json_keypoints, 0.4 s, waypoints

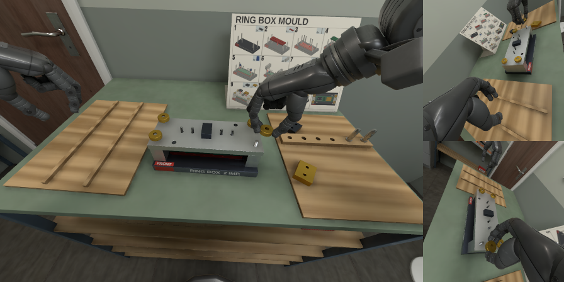R 454 -144 128, 1 0 -100, 59 81 0, 21, tips 15 28 124, 24 63 126, 7 64 125, -10 43 56, -22 42 51. L 506 281 150, 1 -1 -100, -60 80 -1, 34, tips 15 -23 124, 24 -71 125, 6 -71 125, -10 -40 66, -22 -39 60. Base. Head -4 30. Camera 227 -6 336, 68 -7 -73, -7 -100 2
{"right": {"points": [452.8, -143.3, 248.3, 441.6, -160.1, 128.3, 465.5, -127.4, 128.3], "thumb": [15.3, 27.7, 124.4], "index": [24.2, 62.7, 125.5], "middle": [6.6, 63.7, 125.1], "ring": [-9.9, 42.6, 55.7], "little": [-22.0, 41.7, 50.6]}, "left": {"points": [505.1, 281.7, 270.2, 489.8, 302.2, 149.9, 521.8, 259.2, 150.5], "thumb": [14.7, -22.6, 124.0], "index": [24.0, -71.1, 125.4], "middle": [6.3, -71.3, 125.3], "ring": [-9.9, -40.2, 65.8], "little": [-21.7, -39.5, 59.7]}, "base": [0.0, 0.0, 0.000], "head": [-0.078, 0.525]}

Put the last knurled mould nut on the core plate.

{"right": {"points": [445.0, -127.2, 240.5, 437.9, -137.6, 120.4, 453.1, -116.7, 120.5], "thumb": [16.3, 39.8, 121.3], "index": [23.1, 57.7, 124.4], "middle": [6.4, 58.1, 122.8], "ring": [-10.0, 42.8, 55.6], "little": [-21.6, 41.7, 50.5]}, "left": {"points": [505.1, 281.8, 270.3, 489.8, 302.2, 150.0, 521.9, 259.2, 150.6], "thumb": [14.5, -22.6, 124.2], "index": [24.0, -71.3, 125.5], "middle": [6.3, -71.2, 125.5], "ring": [-10.0, -40.3, 65.5], "little": [-21.5, -39.5, 59.7]}, "base": [0.0, -0.1, 0.000], "head": [-0.076, 0.525]}
